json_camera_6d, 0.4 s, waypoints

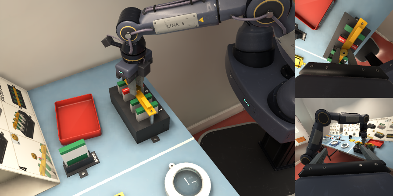R 256 -364 895, -35 79 -51, -91 -16 37, 110. L -33 -31 879, 3 68 73, 59 -61 54, 23. Camera 1603, -3 -68 -73
{"right": {"position": [0.256, -0.364, 0.895], "rotation": [-0.212, -0.593, -0.777, -0.912, -0.165, 0.375], "gripper": 0.110}, "left": {"position": [-0.033, -0.031, 0.879], "rotation": [-0.808, -0.415, 0.418, 0.588, -0.606, 0.535], "gripper": 0.023}}

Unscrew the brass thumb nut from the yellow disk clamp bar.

{"right": {"position": [0.256, -0.364, 0.895], "rotation": [-0.211, -0.593, -0.777, -0.913, -0.165, 0.374], "gripper": 0.110}, "left": {"position": [-0.033, -0.031, 0.878], "rotation": [-0.810, -0.414, 0.416, 0.586, -0.608, 0.536], "gripper": 0.034}}
